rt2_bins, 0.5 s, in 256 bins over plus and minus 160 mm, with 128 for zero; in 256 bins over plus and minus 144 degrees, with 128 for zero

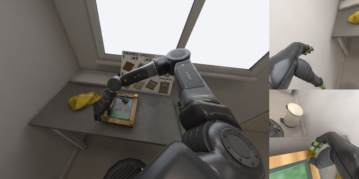R 397 -82 49, 0 0 -100, -12 99 0, 17, tips 16 30 124, 24 61 125, 6 63 125, -10 43 56, -22 42 51. L 298 407 348, 0 0 -100, -100 0 0, 96, tips 15 12 123, 21 -106 124, 4 -106 125, -13 -107 122, -28 -104 102. Base. Head -36 41. Camera 109 -49 541, 55 -45 -71, -59 -81 6

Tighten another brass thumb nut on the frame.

0 128 128 128 128 128 128 176 127 114 130 129 137 129 128 137 130 128 128 129 128 128 128 128 128 128 128 128 128 0 128 128 128 128 128 128 128 128 128 128 128 128 128 128 128 128 128 128 128 128
